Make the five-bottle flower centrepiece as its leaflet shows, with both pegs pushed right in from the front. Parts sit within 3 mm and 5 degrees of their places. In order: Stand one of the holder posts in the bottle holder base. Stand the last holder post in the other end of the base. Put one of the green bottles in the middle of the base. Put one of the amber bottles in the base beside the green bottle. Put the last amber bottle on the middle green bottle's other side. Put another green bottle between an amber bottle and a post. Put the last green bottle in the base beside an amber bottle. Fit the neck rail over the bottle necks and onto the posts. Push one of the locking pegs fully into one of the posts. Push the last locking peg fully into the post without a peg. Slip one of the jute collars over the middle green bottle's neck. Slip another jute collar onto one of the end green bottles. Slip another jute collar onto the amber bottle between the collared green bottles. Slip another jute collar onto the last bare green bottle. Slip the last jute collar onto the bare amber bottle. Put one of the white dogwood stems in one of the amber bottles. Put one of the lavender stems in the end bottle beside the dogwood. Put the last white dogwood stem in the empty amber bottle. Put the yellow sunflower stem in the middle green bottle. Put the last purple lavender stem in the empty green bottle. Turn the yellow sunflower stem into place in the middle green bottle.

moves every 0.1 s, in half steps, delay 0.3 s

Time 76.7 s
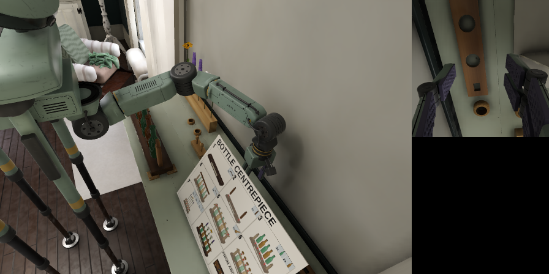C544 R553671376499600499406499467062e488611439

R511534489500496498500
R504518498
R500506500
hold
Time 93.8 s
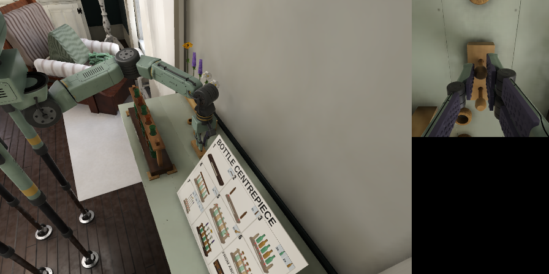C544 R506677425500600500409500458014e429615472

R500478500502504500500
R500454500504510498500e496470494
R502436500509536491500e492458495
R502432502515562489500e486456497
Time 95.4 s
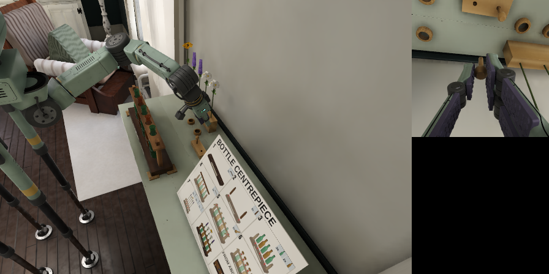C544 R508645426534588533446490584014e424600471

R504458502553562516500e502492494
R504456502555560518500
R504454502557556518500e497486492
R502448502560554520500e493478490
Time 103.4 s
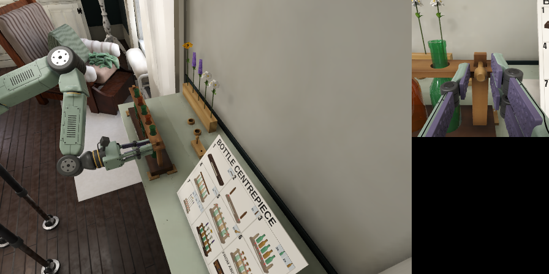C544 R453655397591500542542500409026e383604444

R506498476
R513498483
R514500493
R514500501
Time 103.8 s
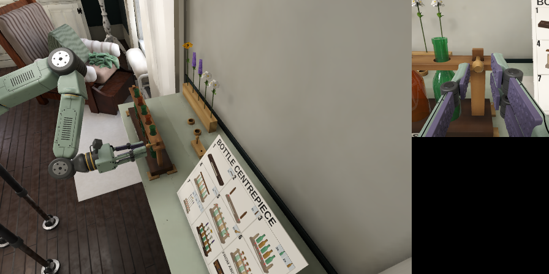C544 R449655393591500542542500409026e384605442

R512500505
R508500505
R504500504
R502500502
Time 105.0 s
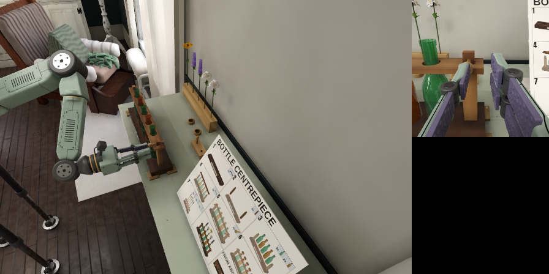C544 R452655392591500542542500409026e385606441

R536434522486500529500e460490561
R538442534484500531500e460508569
R533458544486500531500e464514563
R530472560484500535500
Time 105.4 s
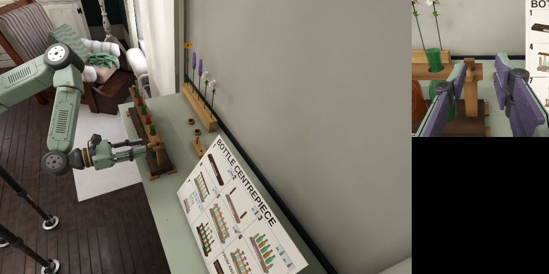C544 R451647391590512542542500409036e381601445

R527482572481500541500
R521496579479500543500
R518504585477500548500
R514512585477500548500
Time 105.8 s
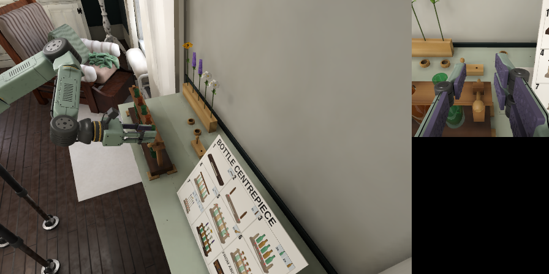C544 R458637400583538540543501410036e373602458

R510514584477500548500
R509518582477500548500
R510518586477500548500
R510520588477500548500
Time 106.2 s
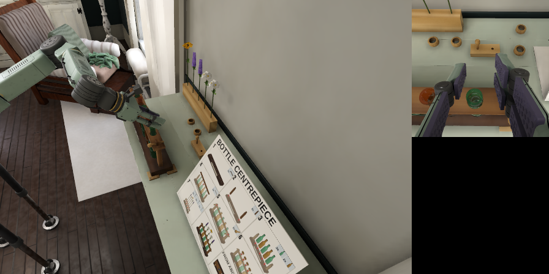C544 R462638417565569531543501410036e365605468

R510524586479500545500e525502478
R509532582481500541500e532500470
R509540576484500537500
R506552560486500531500
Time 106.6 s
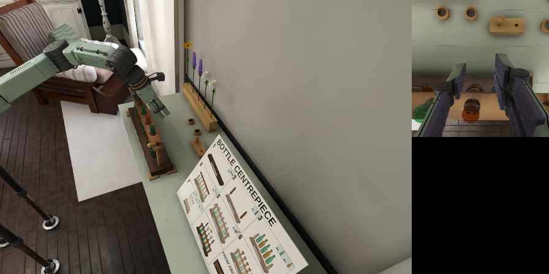C544 R464641433540590519543500410036e367609468

R505558544490500525500
R502552526493498516500
R501538512497498510500
R500520504500500504500
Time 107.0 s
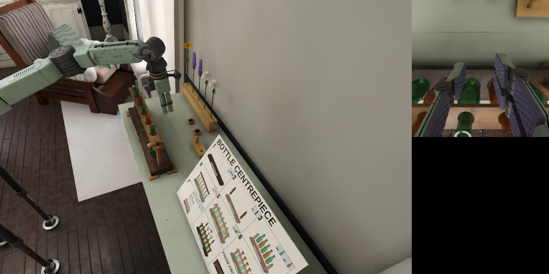C544 R466650451509600504542500409036e374612462

hold
hold
hold
B502498500
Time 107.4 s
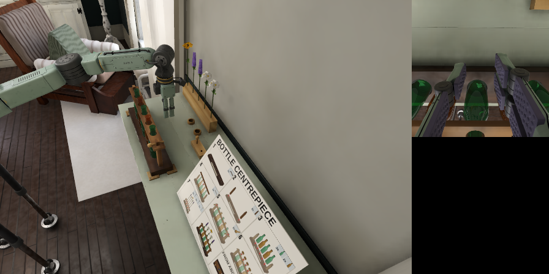C544 R466658454500600500543500410036e378617458

R500500500 B507492500
B514483500
B521474500
B526468499
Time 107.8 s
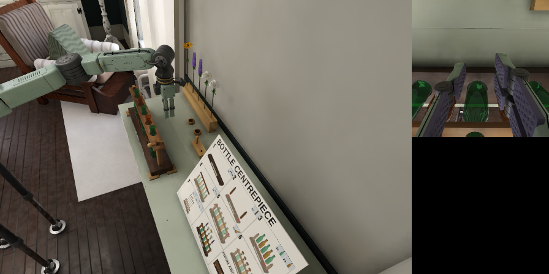C544 R466658454500600500542500409036e378617458

B529463499
B530463500
B529464500
B525469500
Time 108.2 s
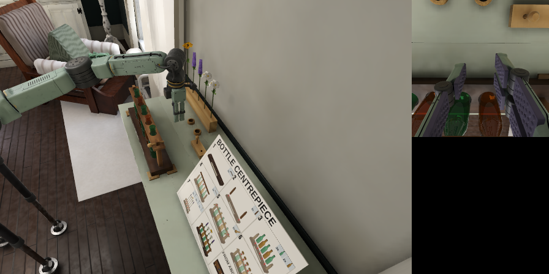C544 R480658447500600500542500409036e389617453

B521474499
B514482499
B507491500
hold
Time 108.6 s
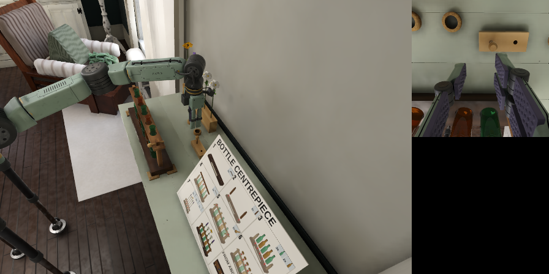C544 R497659439500600500542500409036e407617444

hold
hold
hold
hold
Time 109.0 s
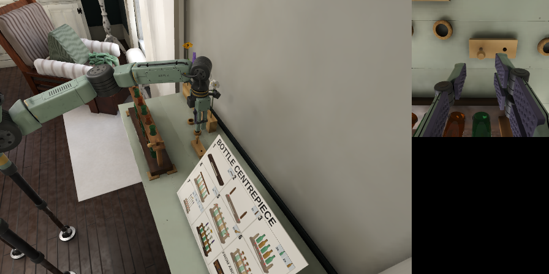C544 R501658436500600500542500409036e413617441

hold
R500516500
R498532498
R498544498
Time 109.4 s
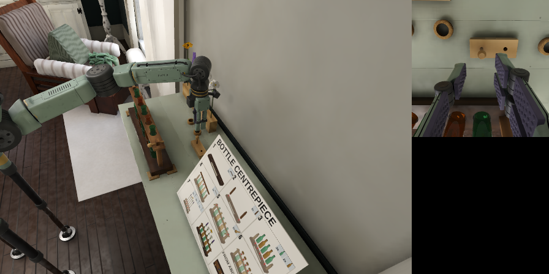C544 R500658437500600500542500409036e412617441

R498544498
R500538500
R500526500
R500514500
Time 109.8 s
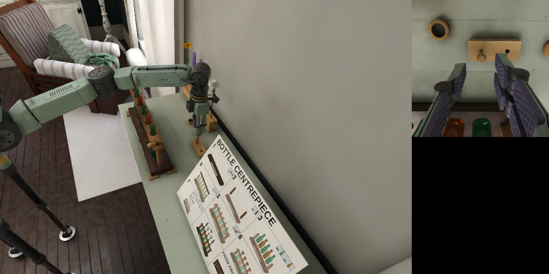C544 R500665436500600500542500409036e412620443

hold
R500500500
hold
hold
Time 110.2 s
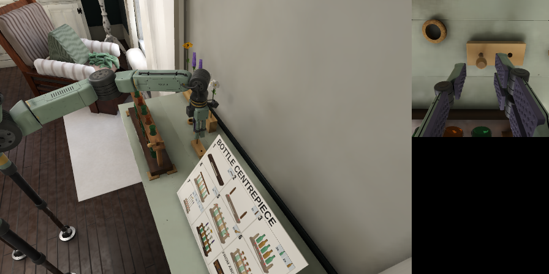C544 R500670436500600500542500409036e411623444

hold
R498500500
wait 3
R502516500
R504530500
R504534500
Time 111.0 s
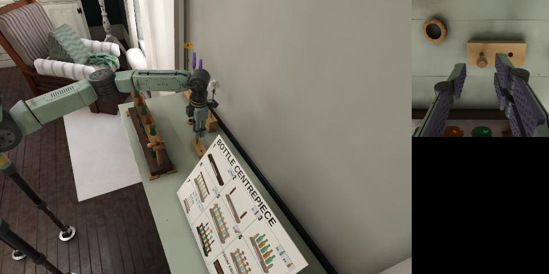C544 R500670436500600500542500409036e411623445

R502526500500500500473e498506502
R500516500
hold
hold
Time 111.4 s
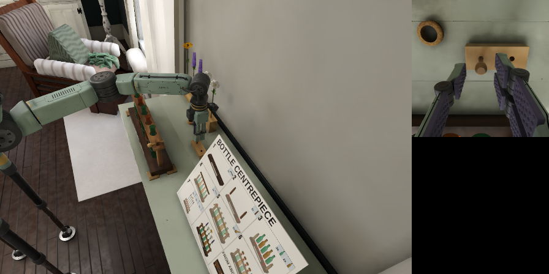C544 R500675436500600500542500409036e411626445

R500500500
hold
hold
R500480500
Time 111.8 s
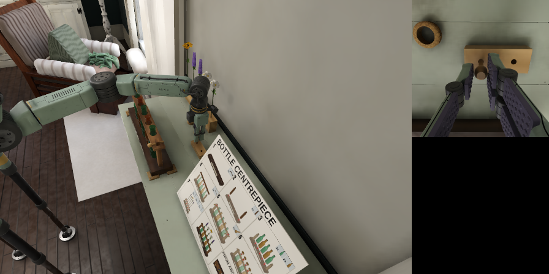C544 R500677436500600500542500409015e411626445

R496460502
R485448511504500494500
R472452524507500485500
R453454541510500477500
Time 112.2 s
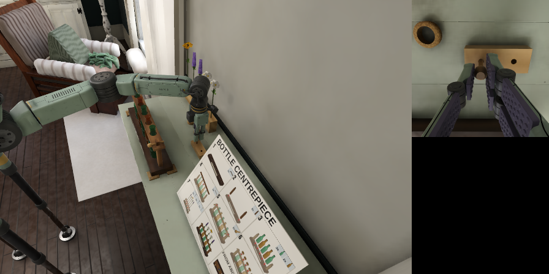C544 R500677436500600500542500409014e411626445

R435454553512500469500e388480592
R426458561515500463500e364486594
R424462561519500459500e355496582
R428466559519500457500e356506566
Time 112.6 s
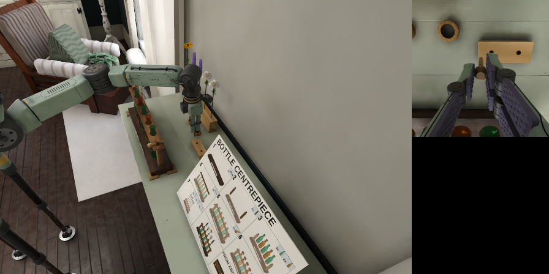C544 R495665441510599506542501409014e401621454

R432466557519500457500
R434466555521500456500
R435468553521500454500
R435468553521500454500
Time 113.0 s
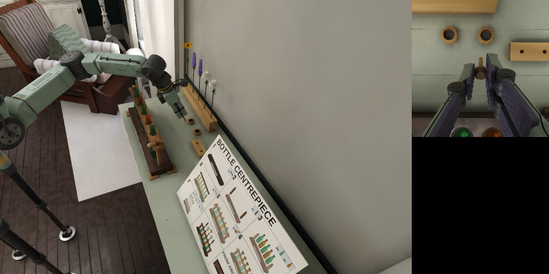C544 R479657454539590519542500409014e372620472

R436466555521500454500
R436466555521500454500
R434466555523500454500
R430464557523502454500
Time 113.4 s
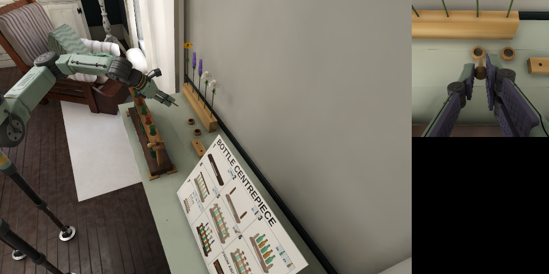C544 R465650465566568531543500410014e342627478

R424462559521500454500
R422464561519500457500
R428470559517500463500
R433482553514500471500
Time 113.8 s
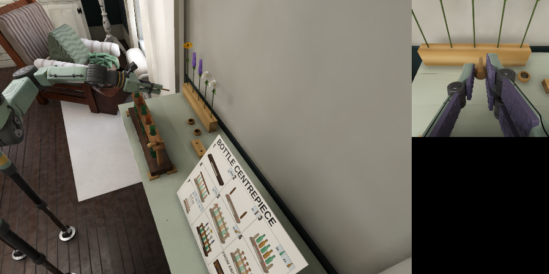C544 R451642476584538539542501409014e315644474

R445494544511500479500
R464508531507500485500
R479518517503500490500
R492516507
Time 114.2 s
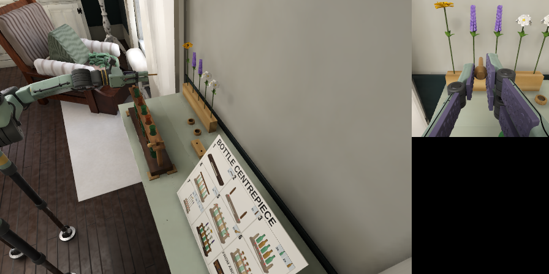C544 R435635488590509542542500409014e295662460

hold
R500502502
hold
B499500500
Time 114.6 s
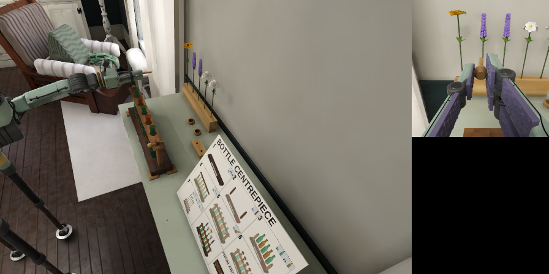C544 R430638492591500542542500409014e290669453

B491500500
B476500500
B460500500
B449500500
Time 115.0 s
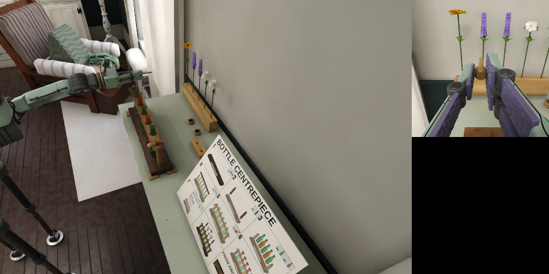C544 R430638492591500542542500409014e290669454

B446500499
B451500499
B464500500
B480500500
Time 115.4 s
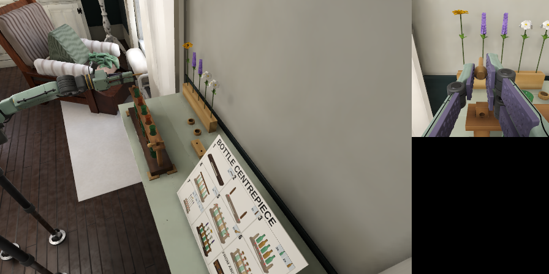C544 R417638487591500542542500409014e277669448

hold
hold
hold
hold
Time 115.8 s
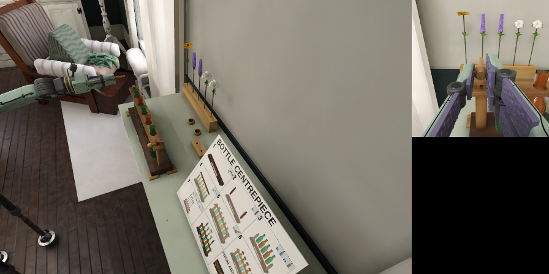C544 R401637479591500542542500409014e262669441

hold
hold
R494520496
R488544495
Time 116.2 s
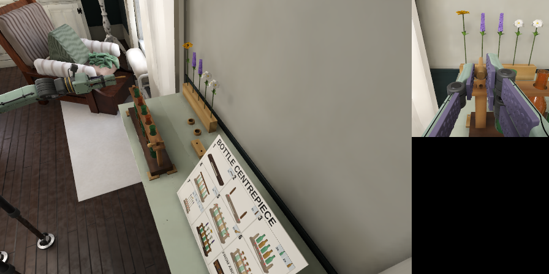C544 R402638480591500542542500409014e263669441

R483564493
R488570495
R498558498
R510542505
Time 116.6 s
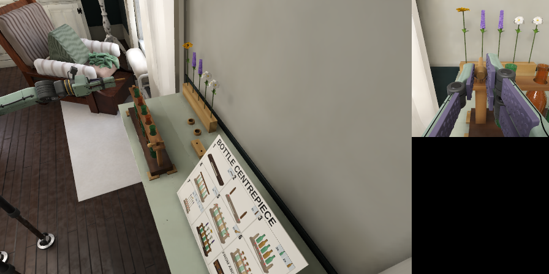C544 R401642479591500542542500409014e261672438

R521524511
R525512512
R517502507e521514507
Re510512499
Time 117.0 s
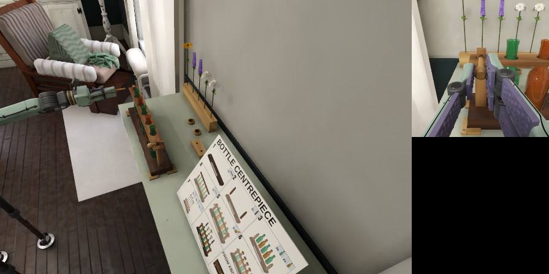C544 R400654479591500542542500409014e260679432

hold
hold
R502500500
R506498502
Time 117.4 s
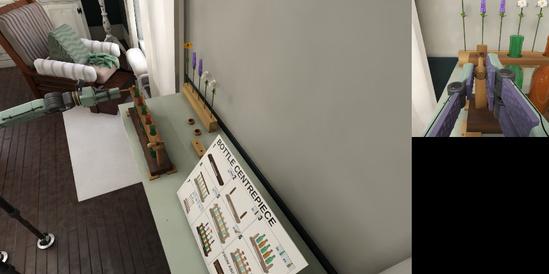C544 R404656481591500542542500409014e264682434

R510498503
R512498503
R510498503
R510498505
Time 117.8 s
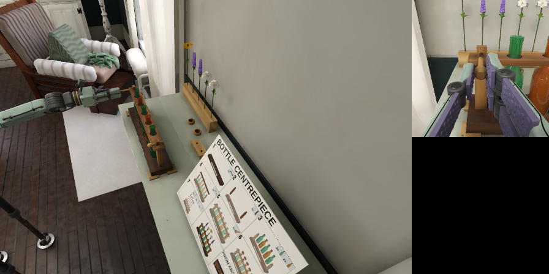C544 R405655481591500542542500409014e265682434

R510498505
R510500505
R510500505
R510500505
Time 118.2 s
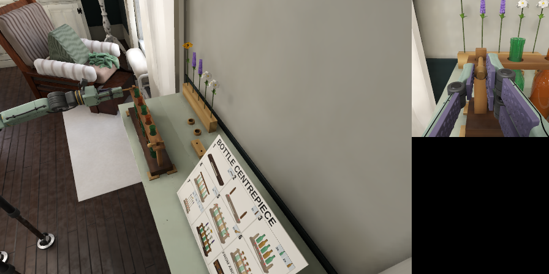C544 R407655482591500542542500409014e267682436

R510500505
R510500505
R510500505
R510500503
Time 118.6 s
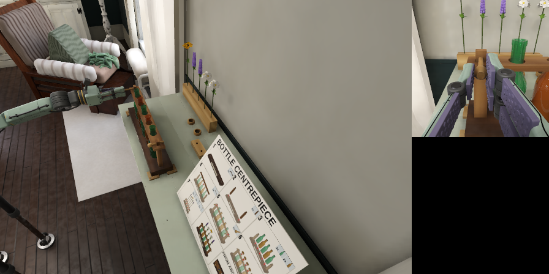C544 R409655483591500542542500409014e269682437

R510500505
R510500505
R510500505500500500512
R508500503
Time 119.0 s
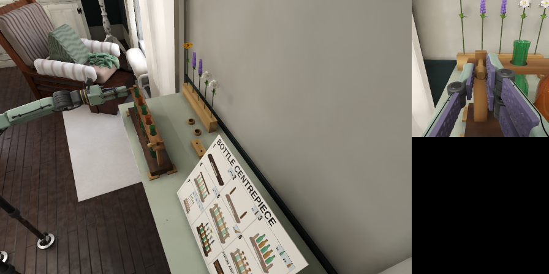C544 R411655484591500542542500409014e271682439

R504500502
R502500500
hold
hold
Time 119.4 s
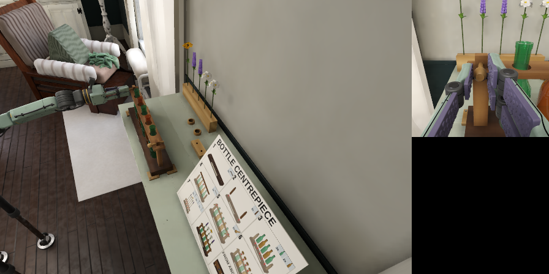C544 R413655485591500542542500409021e273682440

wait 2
R488500495
R475500488
R473500486
R483500483
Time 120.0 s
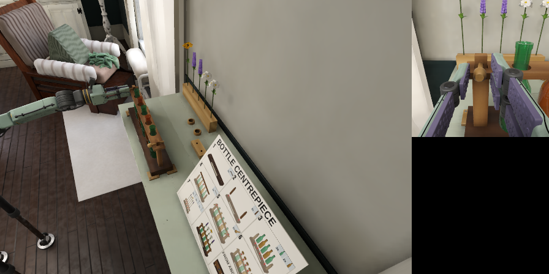C544 R413655485591500542542500409026e274682440

R496500478
R506500475
R513500481
R514502493
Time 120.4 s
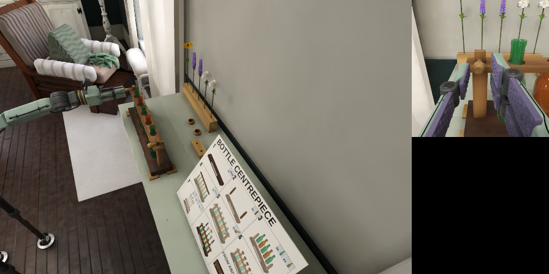C544 R409655482591500542542500409026e269682437

R514500501
R514500505
R510500503
R504500504
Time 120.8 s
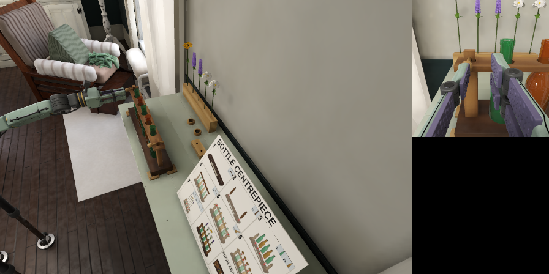C544 R411655478591500542542500409026e271684437

hold
hold
hold
hold
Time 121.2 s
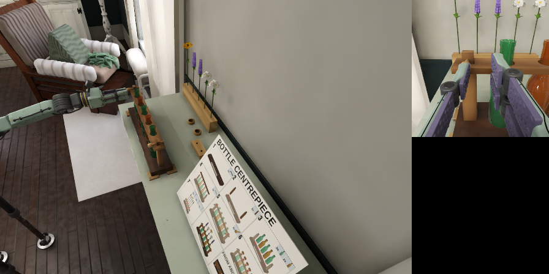C544 R413655479591500542542500409026e273684438

R502500500
hold
R502500500
hold
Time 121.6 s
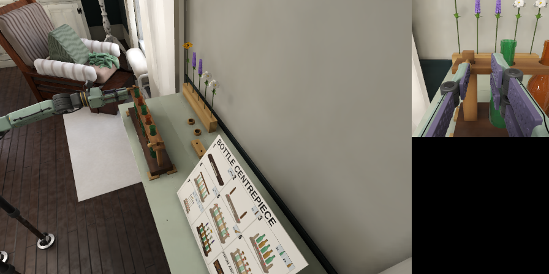C544 R413655479591500542542500409026e273684438

hold
R485500491e489506487
R471498482496500502530e473500482
R470492470490502507500e470478496
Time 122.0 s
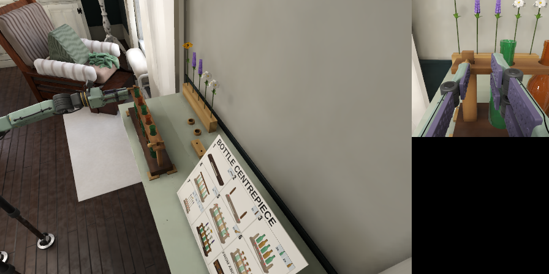C544 R413655479591500542542500409026e273684438

R483484461483502511500e477454520
R499476452471504518500e495428546
R510470445462504523500e513408567
R516468441456504527500
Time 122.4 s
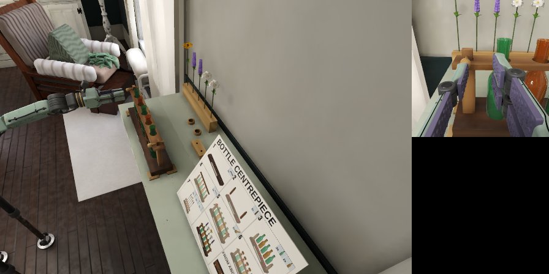C544 R409654475591503542542498409033e269683436

R518470445454500529500
R518470447454498531500
R518472449454496531500
R518472449454494531500
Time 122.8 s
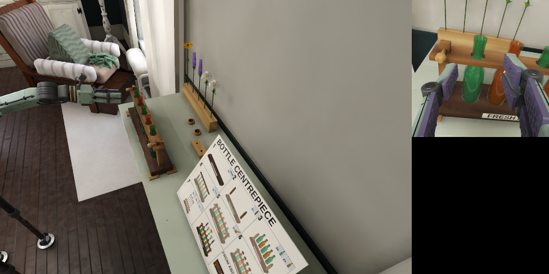C544 R410649464589527536541481411056e271666448

R518470449456492533500
R518468447458490535500
R520466442460490535500
R518468445466490530500e581422508
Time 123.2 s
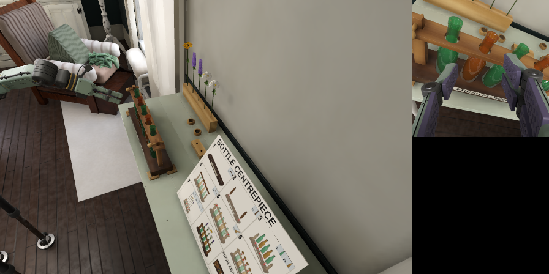C544 R413643453579556524550463422056e284643460

R516470449474490526500e570430501
R515474459481492519500e556448498
R512482471489496513500e538468497
R507492485494498504500
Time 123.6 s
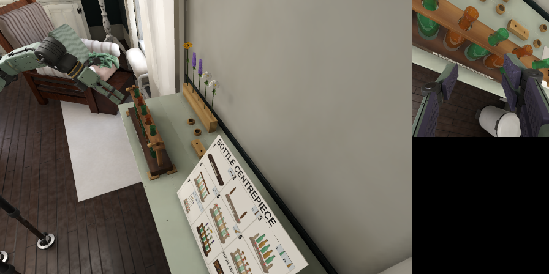C544 R417636442561578510565457438056e302624464

R502496496
R500500500500500500500
hold
B501500500
